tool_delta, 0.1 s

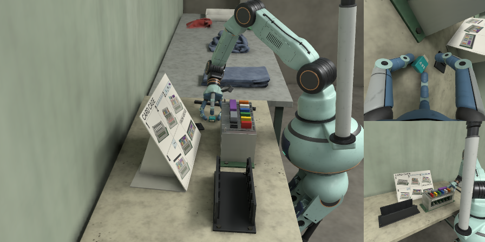R 142 783 1737, -7 61 -79, -89 -39 -22, 50, tips 0 -33 146, 29 17 147, -29 17 147. Base. Camera 1668, 0 42 91, 100 -1 0

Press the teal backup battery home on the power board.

R498499501500500500501t500498500i501500500m499500500
